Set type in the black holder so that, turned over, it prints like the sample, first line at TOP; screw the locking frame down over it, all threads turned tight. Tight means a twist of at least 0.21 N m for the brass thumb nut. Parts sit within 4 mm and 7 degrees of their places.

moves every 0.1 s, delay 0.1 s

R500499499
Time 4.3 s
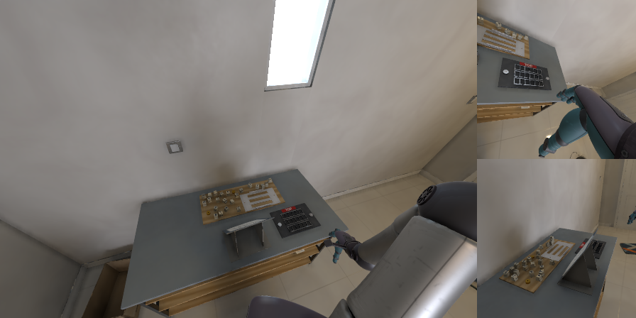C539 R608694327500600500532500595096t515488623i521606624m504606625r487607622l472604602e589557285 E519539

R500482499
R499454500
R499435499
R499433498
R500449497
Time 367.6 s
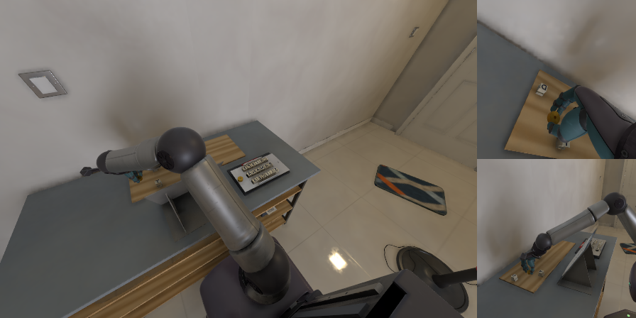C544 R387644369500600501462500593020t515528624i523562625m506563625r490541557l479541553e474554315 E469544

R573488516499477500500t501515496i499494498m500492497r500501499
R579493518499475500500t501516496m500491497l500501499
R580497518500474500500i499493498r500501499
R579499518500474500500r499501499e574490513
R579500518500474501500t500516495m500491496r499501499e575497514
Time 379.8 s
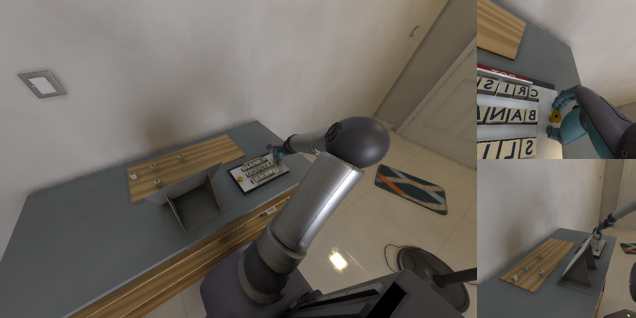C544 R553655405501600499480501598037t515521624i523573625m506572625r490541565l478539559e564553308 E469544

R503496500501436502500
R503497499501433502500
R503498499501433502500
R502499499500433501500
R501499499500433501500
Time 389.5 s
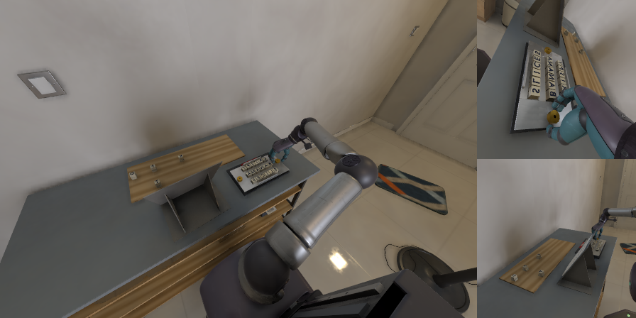C544 R554654406500600501403501477036t515521624i523573625m506572625r490540566l478539559e578588328 E469544

R500499499499451500500
R500499499499466500500
R500499498499481500500
hold
hold
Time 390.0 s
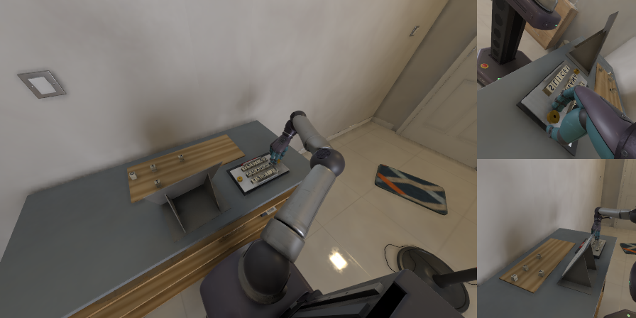C544 R554654406499600501425500434036t515521624i523573625m506572625r490540566l478539559e570593339 E469544

hold
Rm500499500
Rt500504500i500496500m500495500
R499500498
R499501498t500504500m500495500
Rt500504500i500496500m500495500
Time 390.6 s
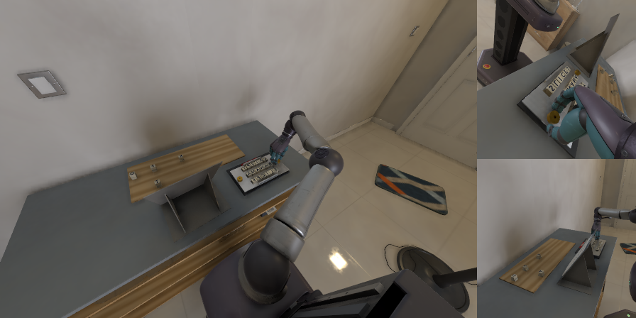C544 R554655405500600500425500434029t515525624i523569625m506568625r490540566l478539559e570593339 E469544

R500500498500501500500m500495500
R500500498500502500500t500498500i500496500m500495500
R499500498500503500500i500496500m501500500
R499499499500504500500m500501500
R500499499500509500500i500496500
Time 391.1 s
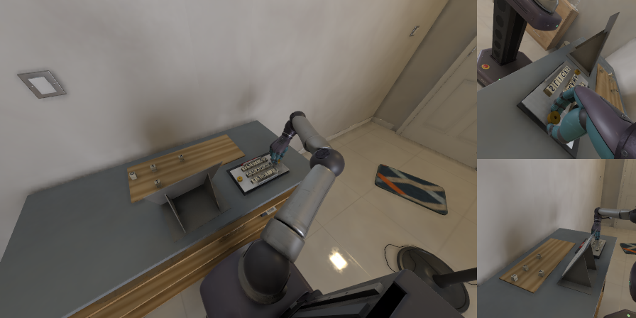C544 R553655405500600500423500436025t515524624i523564625m506563625r490540566l478539559e570593339 E469544

R500499499500517500500i500496500e513499488
R500499499500532500500i500496500
R500499499501547500500t501507499i500498499m500496499l501500500
R500499500501558500500t501515497i499495498m500493497r500500497l501501498
R499499500501564500500t502520495i498493497m500490496
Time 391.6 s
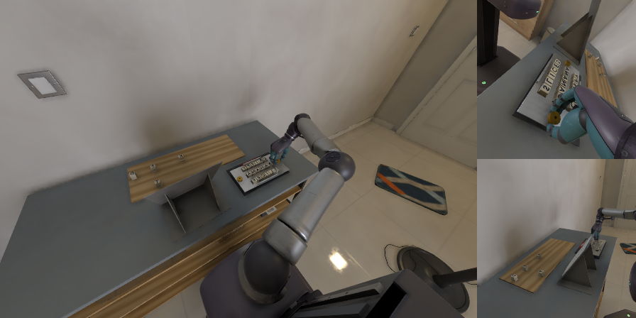C544 R553655405500600500404500470021t515526624i524561625m506564625r490540566l479539559e579588328 E469544

R500499500500566501500r500500497l501500497
R500499500500567501500t501518495i499491497m499489496r500500497l501500498
R500499500501567501500l500500498
R500499500501567500500r500500497l500500498
R500499499501567500500l500500498
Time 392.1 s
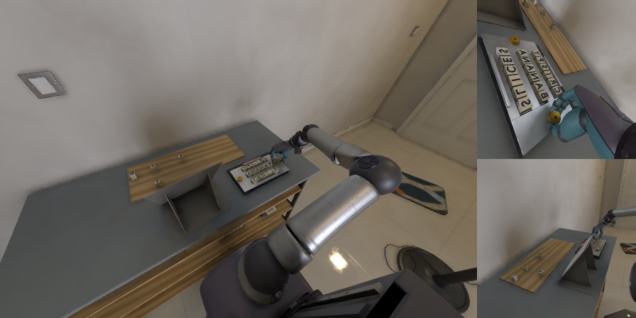C544 R553655406500600499420501561018t515528624i524560625m506563625r490540561l479540555e580569309 E469544

R500500499501566500500t501516496i498493498m500491497r500501497l500501498
R501500499501558500500t501518494i498492497m500490496l500501498
R501500499501549499500r500501498l500501498
R501500498500543499500m500489496r500501498l500501498e423468518
R501500498500539499500t502517495
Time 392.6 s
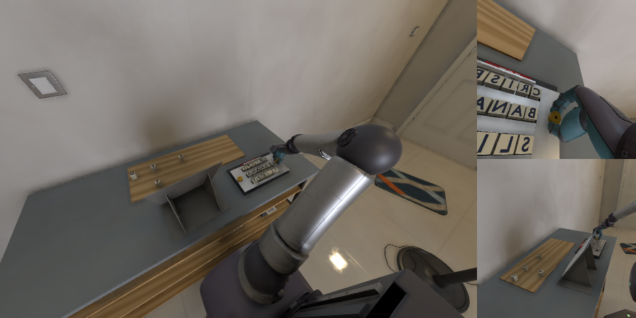C544 R553655406500600500493500600018t515529624i524560625m506563625r490541558l478541552e552547311 E469544

R501500498500537500500
R501500498500535500500m499489496r500501499e424492521
R501500498499535500500e428498520
R501500498499538499500e431504520
R501500498499543499500
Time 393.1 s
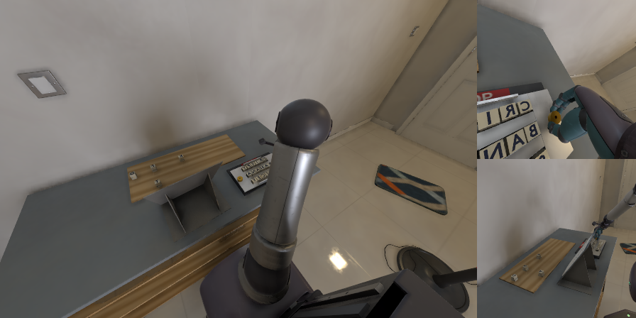C544 R553655406499600501544500590018t515529624i524560625m506564625r490542556l478542551e522543319 E469544

R501500498499548499500e434516522
R501500498499554499500
R501500498499560499500
R501500497498565499500
R501499497498567499500e474540536
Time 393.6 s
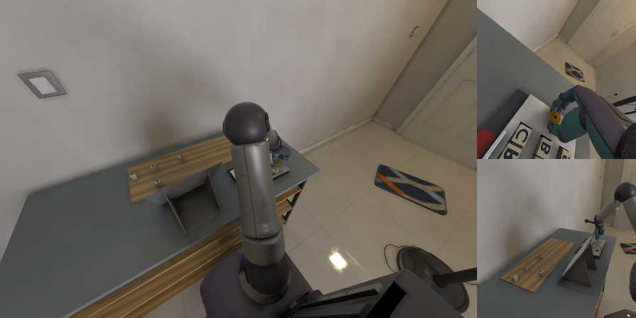C544 R554655406499600501594501535019t516528624i524560625m506563625r490543556l478542551e498553329 E469544

R500499497499567500500
R500500497499566500500
R500500497499566500500
R499500498499566500500
R499500498499565501500t499518494
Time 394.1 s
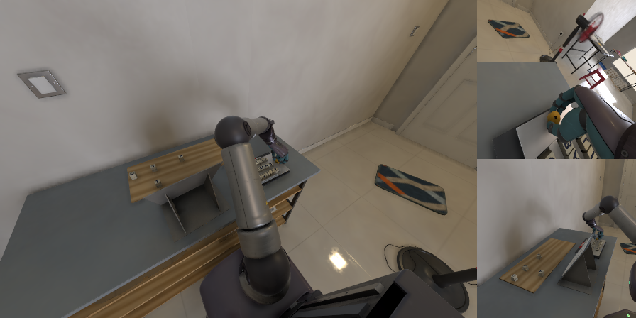C544 R554655406500600501582500443018t516528624i524560625m506562625r490543556l478542551e498571346 E469544

R499500498499561501500
R499500498499549501500
R499500498500534501500
R499500498500519501500
hold
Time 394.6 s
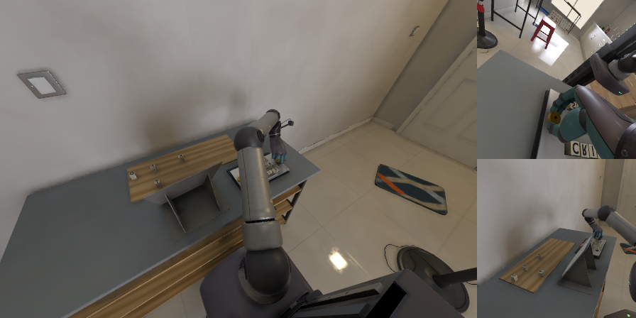C544 R554655405501600500522500402019t515528624i524560625m506563625r490543556l478542551e510583354 E469544

hold
hold
hold
R498499499t500509498i499497499m500495498
Rt500501500i500499500m500499500
R498498500t500498500i500502500m500502500
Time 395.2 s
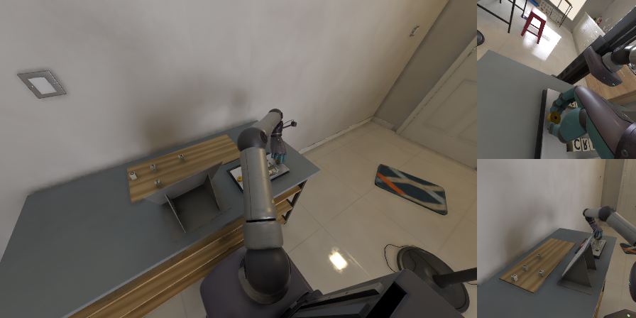C544 R554655405500600500517500402019t515528624i524560625m506563625r490543556l478542551e511583354 E469544

R498498500500498500500t500496500i500504500m500504500
R499498500500493500500t499493500i500510500m500509500r500499502l500499501
R499498500501484500500i500511500m500509500r500497503l500499503
R500499500501468500500t500498500m500505500r500498506
R499499500501453500500i500503500r500499504l501498506
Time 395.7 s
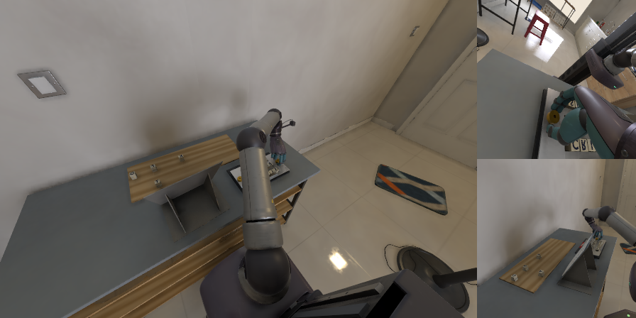C544 R554655406500600500528500404037t515520624i524571625m506573625r490540558l478541553e507581353 E469544

R499498499500441499500r500500503l501500503
R499498499500435499500r500500502l500501503e468456465
R500498499500433499500r500500502l500500502
R499499499500432499500r500500502l500499503
R499499499500432499500r500500502
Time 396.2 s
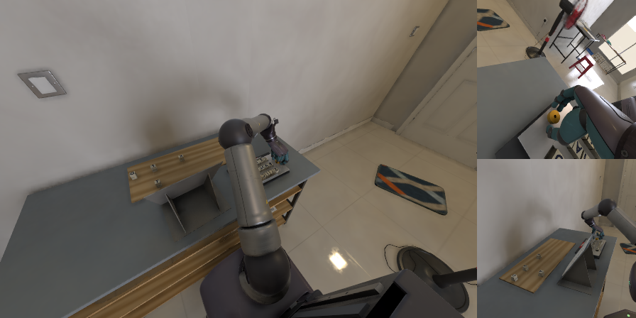C544 R554655406499600500590501457036t515521624i524573625m506573625r490540563l478540558e496564340 E469544

R498499498500432499500r500500502
R498499498501432500500
R498499498501433500500
R499500498501439500500
R499499499501445500500
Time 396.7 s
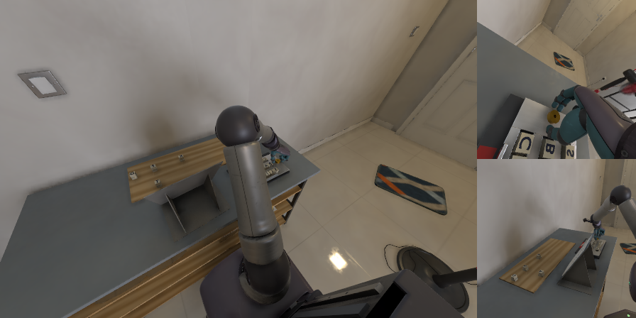C544 R554655406499600499586501551036t515521624i524573625m506573625r490540565l478539560e505548325 E469544

R499499499501450500500
R500498499501456500500e569488478
R500498499502461500500t500501500i500498500m500499500
R499498499502464500500t500506499i500494499m500496499r500500499l501500499e571500479
R498498499501464500500t500513498i500489499m500494498r500500497l501500497e576507478
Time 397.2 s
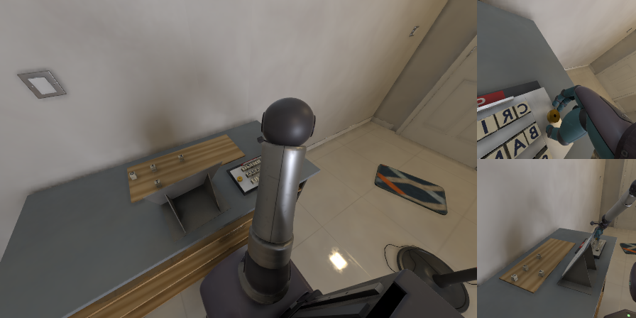C544 R554655406500600499537501593039t516522624i523579626m506572625r490540565l478539560e532543316 E469544

R497498499501461501500t501518496i500485498m500492497e579514477
R495498499501459501500t501513497r500500497l501500497
R493498499501456502500t499491501i502491499m500506502r500500502l500500502
R491498499500448502500t499487502i504489499r500501503l500500502e584546482
R489498498500439502500t498486502i506487499
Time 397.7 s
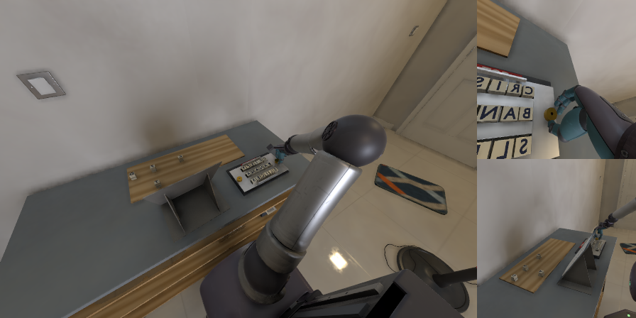C544 R555655406502600500484501599031t516528623i517581626m506567624r490540563l479539558e562552308 E469544

R489498496500432503500t500495501i507484499r500500502l500500501
R492498496500430502500t500501500i505485498
R504498499500431502500i501498500
R503499500500432501500i500504501
R502500499500432501500t500501500i500506501
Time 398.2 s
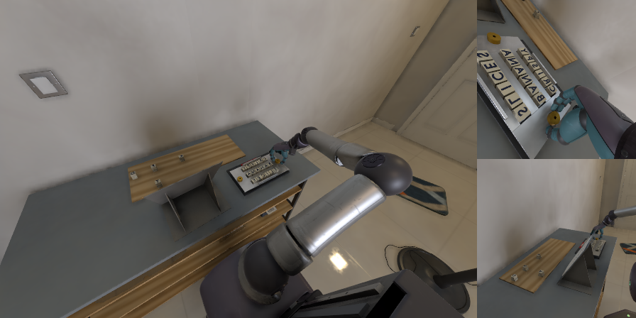C544 R553655406501600500411501545034t515520625i524567625m506572625r491540566l479539559e583578315 E469544

R501500499500432501500
R501500499499433500500i500502500
R500500499499437500500
R500499499499450500500
R499499499499465500500
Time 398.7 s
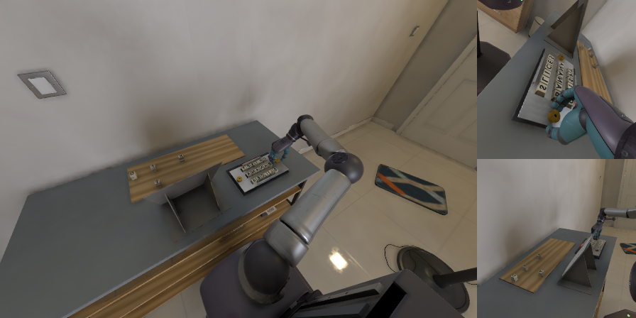C544 R554655406500600501411500454036t515521625i524572625m506572625r491540566l479539559e573592336 E469544

R500499499499480500500
R500499499
hold
hold
hold
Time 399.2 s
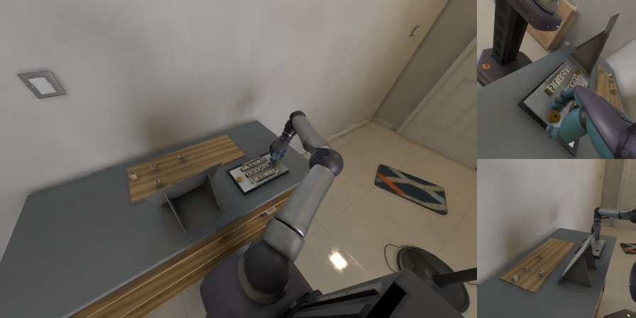C544 R554655406499600500425500434036t515521625i524572625m506572625r491540566l479539559e570593340 E469544

hold
R498500498t500506500i500495500m500495500
R497500498
R497501498t500506500i500495500m500495500
Rt500505500i500495500m500495500
R499500499500501500500t500500499i500495500m500495500
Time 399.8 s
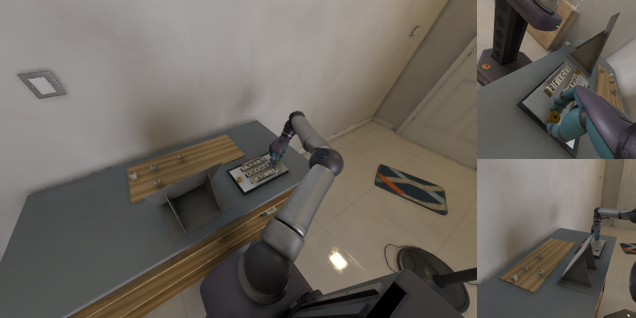C544 R553655405500600500425500434025t515526625i524566625m506566625r491540566l479539559e570593340 E469544

R500500499500502500500t500500499i500495500m500495500
R500500499500503500500i500495500m500495500
R500500499500504500500i500495500m500500499
R500500499500509499500t500500501i500498499m500499499
R500500499501516499500t500508499i499497499m500496498r500500499l500500499e513497488
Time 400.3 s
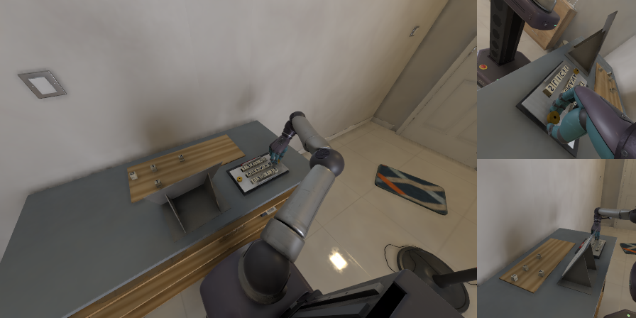C544 R553655405499600499422499438023t515525624i525561626m506564625r491540566l479539559e571593339 E469544

R500500499501532499500t501516496i498494497m500492497r500500497l500500497
R500500500501547500500t502520494i498490497m499489496l501500497
R500500500501559500500r500500497
R499500500501564501500i498490497m499488496r500500497l501501498
R500500500501566501500l500500498
